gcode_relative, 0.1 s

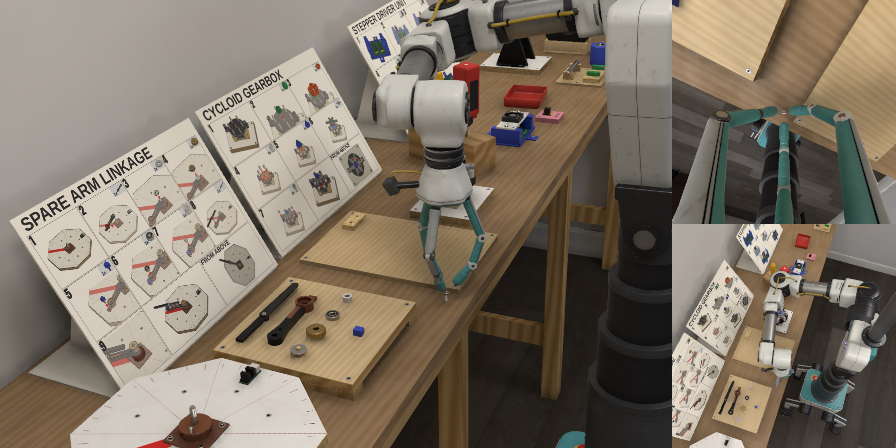R 289 144 31, 0 0 -100, -1 -100 0, 22, tips 0 -18 199, 15 8 199, -15 9 200. Camera -207 1316 770, 46 -77 -44, -88 -48 -6

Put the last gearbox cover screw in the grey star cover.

G91 G1 X0.0 Y0.0 Z-4.0 A0.0 B0.0 C0.0 S22.4
